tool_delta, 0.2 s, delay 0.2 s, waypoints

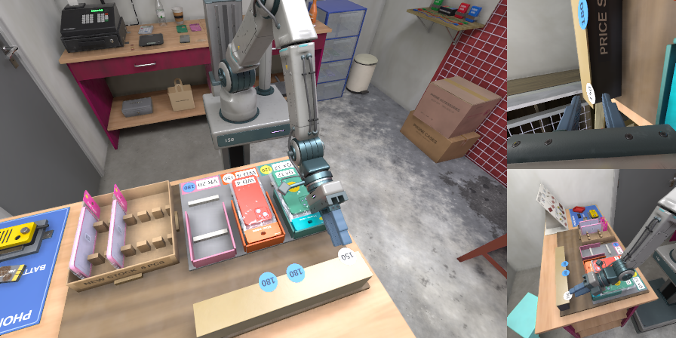R 189 495 253, 27 40 -88, -12 92 38, 32. Base. Camera 595, -1 73 69, 100 1 0

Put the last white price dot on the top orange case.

R500500516499501500500 B500500500
